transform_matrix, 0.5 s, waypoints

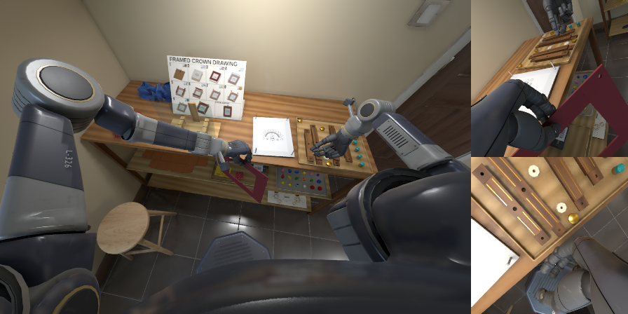R 398 -431 927, 15 75 -64, -13 -63 -77, 21, tips 15 28 125, 24 65 126, 6 65 125, -10 40 66, -21 39 60. L 423 -132 897, -9 -21 -97, -30 94 -18, 0, tips 18 -40 123, 23 -55 125, 6 -52 123, -10 -43 56, -22 -42 51. Base. Head -13 57. Camera 101 -18 1472, 52 -12 -84, -22 -97 0
right matrix: 0.981 -0.129 0.146 0.398 -0.195 -0.628 0.754 -0.431 -0.006 -0.768 -0.641 0.927; gripper: 0.021; thumb: 0.015 0.028 0.125; index: 0.024 0.065 0.126; middle: 0.006 0.065 0.125; ring: -0.010 0.040 0.066; little: -0.021 0.039 0.060
left matrix: -0.951 -0.295 -0.094 0.423 -0.270 0.939 -0.215 -0.132 0.152 -0.179 -0.972 0.897; gripper: 0.000; thumb: 0.018 -0.040 0.123; index: 0.023 -0.055 0.125; middle: 0.006 -0.052 0.123; ring: -0.010 -0.043 0.056; little: -0.022 -0.042 0.051
base: 0.000 0.000 0.000
head: -0.227 1.000

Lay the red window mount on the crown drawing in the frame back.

right matrix: 0.981 -0.125 0.147 0.398 -0.193 -0.635 0.748 -0.430 -0.001 -0.763 -0.647 0.927; thumb: 0.014 0.028 0.124; index: 0.024 0.064 0.126; middle: 0.006 0.065 0.126
left matrix: -0.990 0.074 -0.120 0.441 0.097 0.975 -0.201 -0.158 0.102 -0.211 -0.972 0.901; gripper: 0.001; thumb: 0.016 -0.050 0.120; index: 0.021 -0.044 0.121; middle: 0.005 -0.050 0.122; ring: -0.011 -0.043 0.056; little: -0.021 -0.041 0.051
head: -0.225 0.999
